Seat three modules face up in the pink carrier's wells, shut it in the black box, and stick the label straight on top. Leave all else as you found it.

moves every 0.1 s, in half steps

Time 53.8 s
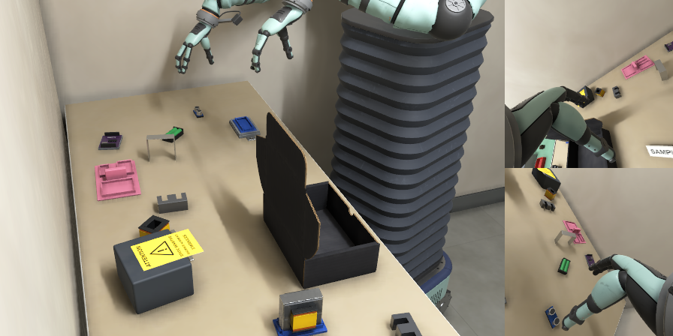C532 R456644620500600500424500435081t513490603i518589604m503590605e517605695 L506608535500600500576500565081t513510603i518411604m503411605e593583528

R503496500 L503496500
R501488498500502500500t500506501i500494501m500494500 L511496496
R501476496500504500500t500511501i500489501m500488500 L524498488
R502454494502508501500t500511501i500488501m500488500 L546498475
R503430492502514501500t500512500i500489500m500488500 L567498463
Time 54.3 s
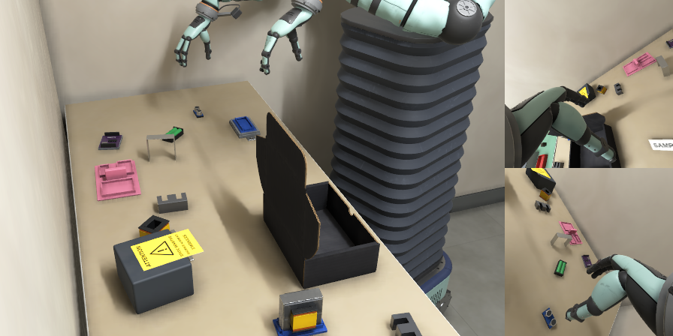C532 R456637620500600500421500438065t513500605i518578606m503578605e516604695 L513608531500600500576500565081t513510603i518411604m503411605e598584525

R504416495500516500500t500511500i500489500m500488500 L583496452
R503414502500518500500t500512500i500489500m500488500 L592496447
R505426506500516500500t500512500i500489500m500488500 L592498447
R505448506500510500500t500505500i500498500m500499500 L584498451
R504472505500504500500t501516498i500491499m500496499 L567498460
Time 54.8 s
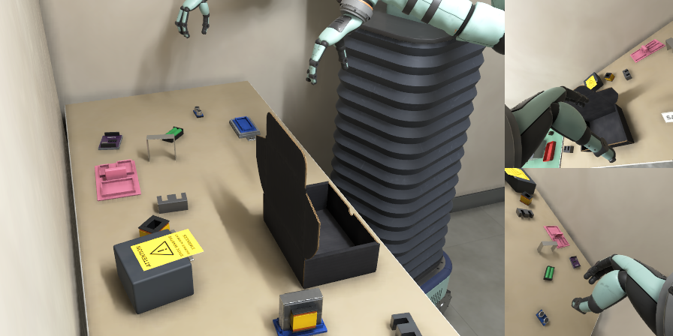C532 R456619620500600500414500449038t513514605i518565606m503565605e511601693 L536608517500600500576500565081t513510603i518411604m503411605e621586516

R500488503500502500500t500501500i500497500m500497500 L546498475
Rt500505499i500494499m500496499 L526496485
Rt501513497i500489498m500492499 L511496496
Rt500498500i500501500m500499500
Rm500501501 L502498501
